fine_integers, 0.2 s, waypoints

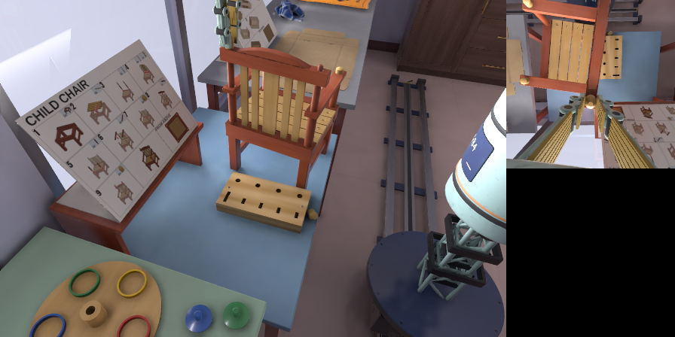R 821 -3 490, 0 0 -100, 14 99 0, 25. Base. Camera 479 778 819, 24 -68 -70, -94 -33 0
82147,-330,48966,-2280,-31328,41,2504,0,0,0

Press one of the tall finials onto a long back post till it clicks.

82137,-329,48520,-2150,-31355,5,4037,5,7,-1
